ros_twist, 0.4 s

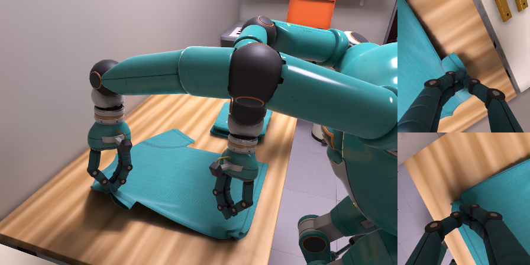R 401 260 56, 6 24 -97, 82 -57 -9, 0, tips 0 3 142, 12 0 144, -12 -1 144. L 672 263 101, 4 16 -99, 71 69 14, 0, tips 0 6 147, 12 -5 147, -12 -6 147. Base. Camera 403 811 572, 12 -86 -50, -99 -15 2

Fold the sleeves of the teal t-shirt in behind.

right_twist: {linear: {x: -0.010, y: -0.039, z: 0.027}, angular: {x: 0.24, y: -0.04, z: 0.00}}
right_gripper: {position: 0.000}
right_thumb: {thumb_x: 0.000, thumb_y: -0.010, thumb_z: 0.003}
right_index: {index_x: 0.000, index_y: 0.009, index_z: 0.004}
right_middle: {middle_x: 0.000, middle_y: 0.010, middle_z: 0.005}
left_twist: {linear: {x: -0.017, y: -0.090, z: 0.053}, angular: {x: 0.18, y: -0.02, z: 0.02}}
left_gripper: {position: 0.000}
left_thumb: {thumb_x: 0.000, thumb_y: 0.000, thumb_z: 0.000}
left_index: {index_x: 0.000, index_y: 0.000, index_z: 0.000}
left_middle: {middle_x: 0.000, middle_y: 0.000, middle_z: 0.000}
cmd_vel: {linear: {x: 0.000, y: 0.000}, angular: {z: 0.000}}
